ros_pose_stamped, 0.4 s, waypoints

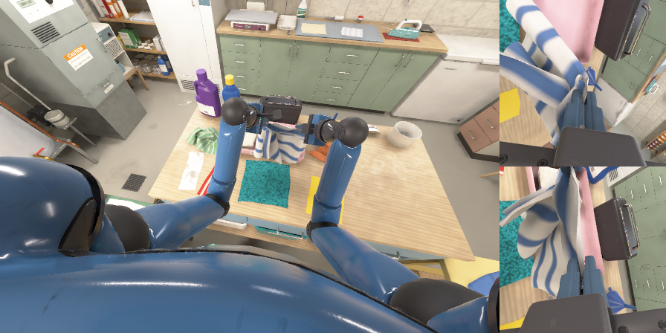R 576 -74 340, 61 44 -66, 73 0 68, 7. L 586 62 339, 65 -30 -70, 73 0 68, 4. Base. Camera 97 14 798, 52 11 -85, 21 -98 0
right_pose: {position: {x: 0.5756, y: -0.0737, z: 0.3399}, orientation: {x: 0.584, y: 0.699, z: 0.400, w: 0.103}}
right_gripper: {position: 0.0074}
left_pose: {position: {x: 0.5856, y: 0.0619, z: 0.3388}, orientation: {x: 0.691, y: 0.612, z: 0.156, w: 0.353}}
left_gripper: {position: 0.0036}
base: {forward: 0.0000, left: 0.0000, turn_left: 0.000}

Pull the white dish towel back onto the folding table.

right_pose: {position: {x: 0.5761, y: -0.0736, z: 0.3397}, orientation: {x: 0.584, y: 0.699, z: 0.400, w: 0.103}}
right_gripper: {position: 0.0062}
left_pose: {position: {x: 0.5860, y: 0.0620, z: 0.3388}, orientation: {x: 0.691, y: 0.611, z: 0.156, w: 0.353}}
left_gripper: {position: 0.0000}
base: {forward: -0.0001, left: 0.0000, turn_left: 0.000}
